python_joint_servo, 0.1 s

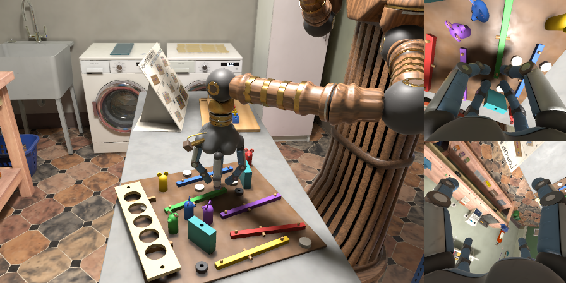R joints -50 115 59 88 -89 -96 -133, 773 -204 614, 57 3 -82, -1 100 3, 195, tips 0 -110 179, 109 0 179, 0 109 179, -109 0 179. L joints 56 86 -95 105 84 -87 -150, 667 308 70, 0 0 -100, 94 -33 0, 37, tips 0 28 179, 28 0 178, 0 -28 178, -28 0 178. Torso joints 306. Base. Camera 897 1077 611, -23 -85 -46, -97 25 3
right.servo_j([-0.879, 2.010, 1.029, 1.541, -1.562, -1.675, -2.328])
right.gripper.move(0.195)
right.move_thumb(0.000, -0.110, 0.179)
right.move_index(0.109, 0.000, 0.179)
right.move_middle(0.000, 0.109, 0.179)
right.move_ring(-0.109, 0.000, 0.179)
left.servo_j([0.984, 1.493, -1.656, 1.837, 1.467, -1.510, -2.621])
left.gripper.move(0.037)
left.move_thumb(0.000, 0.028, 0.179)
left.move_index(0.028, 0.000, 0.178)
left.move_middle(0.000, -0.028, 0.178)
left.move_ring(-0.028, 0.000, 0.178)
torso.move(0.306)
base.move(0.000, 0.000, 0.000)

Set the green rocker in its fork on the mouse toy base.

right.servo_j([-0.880, 2.010, 1.029, 1.542, -1.562, -1.675, -2.328])
left.servo_j([0.979, 1.495, -1.666, 1.834, 1.468, -1.500, -2.723])
left.move_index(0.028, 0.000, 0.179)
left.move_middle(0.000, -0.029, 0.179)
left.move_ring(-0.029, 0.000, 0.179)
